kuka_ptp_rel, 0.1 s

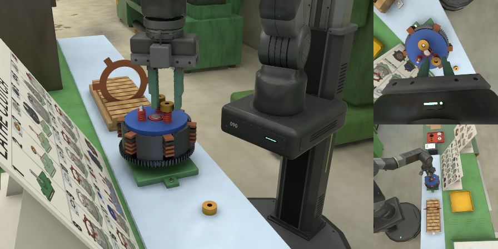R joints -16 32 77 0 71 160, 565 79 145, 0 0 -100, -58 81 0, 31. Torso joints 390. Base. Camera 1024 593 429, -64 -64 -43, -71 70 0

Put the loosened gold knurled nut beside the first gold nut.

GRIP(16.7)
